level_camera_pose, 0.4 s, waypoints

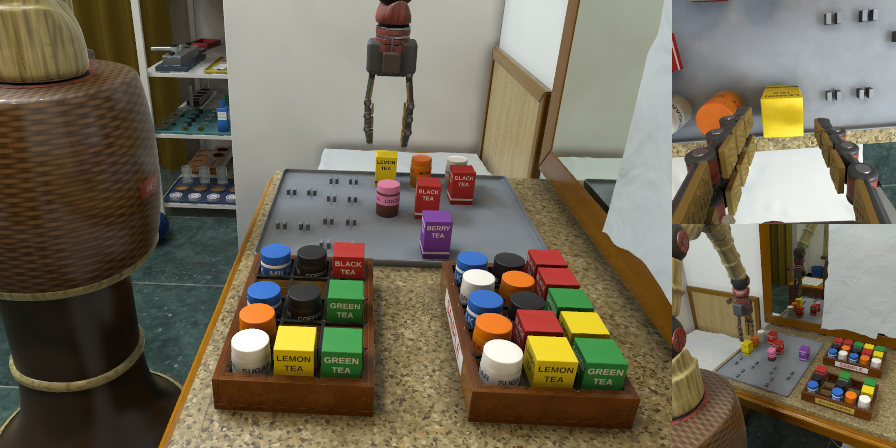R 108 347 1121, 0 100 1, -100 0 9, 55. Base. Camera 459, 1 44 90, 100 -2 0
R527587530500600501400500509055 B500500500

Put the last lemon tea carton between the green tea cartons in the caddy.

R527592530
